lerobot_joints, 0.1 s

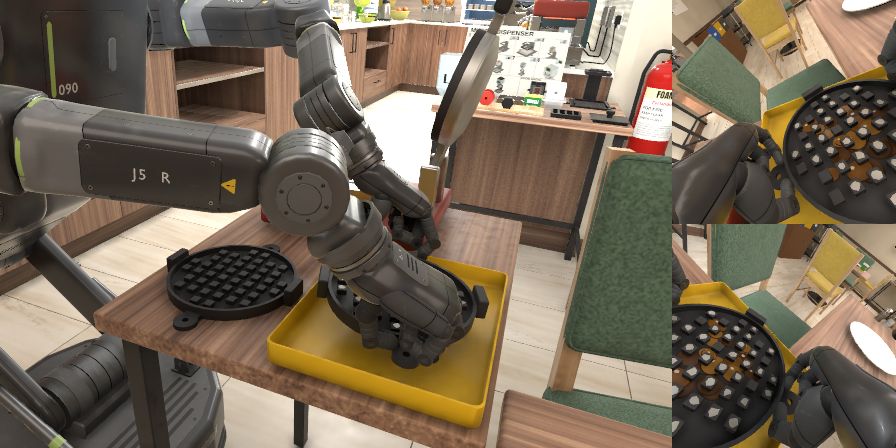R joints 92 32 -89 56 89 -47 6, 713 -208 791, -4 11 -99, 95 33 -1, 9, tips 18 29 108, 19 61 109, 6 45 63, -10 43 56, -22 42 51. L joints 103 3 -111 67 63 -65 97, 651 -28 790, 3 -10 -99, -95 -32 0, 10, tips 18 -29 107, 18 -62 108, 6 -45 62, -10 -42 56, -22 -42 51. Torso joints 185. Base. Camera 784 -612 1116, -33 85 -42, 92 38 5
{"right_j1.pos": 91.8, "right_j2.pos": 32.3, "right_j3.pos": -89.2, "right_j4.pos": 56.5, "right_j5.pos": 89.2, "right_j6.pos": -46.7, "right_j7.pos": 6.3, "right_grip.pos": 9, "right_thumb_x.pos": 17.9, "right_thumb_y.pos": 29.3, "right_thumb_z.pos": 107.8, "right_index_x.pos": 18.8, "right_index_y.pos": 61.2, "right_index_z.pos": 109.1, "right_middle_x.pos": 6.2, "right_middle_y.pos": 45.3, "right_middle_z.pos": 62.9, "right_ring_x.pos": -10.1, "right_ring_y.pos": 43.0, "right_ring_z.pos": 55.9, "right_little_x.pos": -21.9, "right_little_y.pos": 41.7, "right_little_z.pos": 51.0, "left_j1.pos": 103.4, "left_j2.pos": 2.8, "left_j3.pos": -111.4, "left_j4.pos": 67.5, "left_j5.pos": 62.8, "left_j6.pos": -65.3, "left_j7.pos": 97.4, "left_grip.pos": 10, "left_thumb_x.pos": 17.6, "left_thumb_y.pos": -29.2, "left_thumb_z.pos": 107.4, "left_index_x.pos": 18.2, "left_index_y.pos": -62.3, "left_index_z.pos": 107.9, "left_middle_x.pos": 6.4, "left_middle_y.pos": -45.2, "left_middle_z.pos": 62.5, "left_ring_x.pos": -10.1, "left_ring_y.pos": -42.4, "left_ring_z.pos": 55.9, "left_little_x.pos": -21.9, "left_little_y.pos": -41.7, "left_little_z.pos": 51.0, "t1.pos": 185.0, "forward.pos": 0.0, "left.pos": 0.0, "turn_left.pos": 0.0}

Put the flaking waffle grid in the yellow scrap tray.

{"right_j1.pos": 91.7, "right_j2.pos": 32.4, "right_j3.pos": -89.2, "right_j4.pos": 56.4, "right_j5.pos": 89.0, "right_j6.pos": -46.3, "right_j7.pos": 6.1, "right_grip.pos": 0, "right_thumb_x.pos": 19.9, "right_thumb_y.pos": 42.3, "right_thumb_z.pos": 99.8, "right_index_x.pos": 21.1, "right_index_y.pos": 45.4, "right_index_z.pos": 99.3, "right_middle_x.pos": 6.2, "right_middle_y.pos": 45.4, "right_middle_z.pos": 62.9, "right_ring_x.pos": -10.4, "right_ring_y.pos": 42.4, "right_ring_z.pos": 56.2, "right_little_x.pos": -21.4, "right_little_y.pos": 41.5, "right_little_z.pos": 51.2, "left_j1.pos": 103.4, "left_j2.pos": 2.9, "left_j3.pos": -111.5, "left_j4.pos": 67.6, "left_j5.pos": 62.7, "left_j6.pos": -65.3, "left_j7.pos": 97.7, "left_grip.pos": 0, "left_thumb_x.pos": 18.7, "left_thumb_y.pos": -44.9, "left_thumb_z.pos": 98.8, "left_index_x.pos": 20.9, "left_index_y.pos": -46.6, "left_index_z.pos": 98.8, "left_middle_x.pos": 6.4, "left_middle_y.pos": -45.2, "left_middle_z.pos": 62.8, "left_ring_x.pos": -10.2, "left_ring_y.pos": -43.0, "left_ring_z.pos": 55.8, "left_little_x.pos": -21.4, "left_little_y.pos": -41.5, "left_little_z.pos": 51.2, "t1.pos": 185.1, "forward.pos": 0.0, "left.pos": -0.1, "turn_left.pos": 0.0}
